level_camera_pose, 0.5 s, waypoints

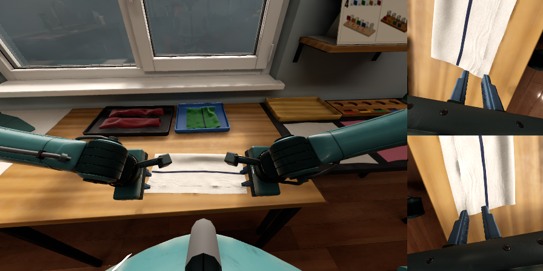R 123 390 253, -14 91 39, -4 -40 92, 24. L -167 391 245, 0 92 40, 4 40 -92, 24. Base. Head 0 41. Camera 447, 0 66 75, 100 0 0
R531597313486591539496460592024 L458598311500592540504540408024 B500500500 E500500

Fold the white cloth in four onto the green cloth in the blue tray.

R528589328496599514445486582024 L465590308498597524556521420024
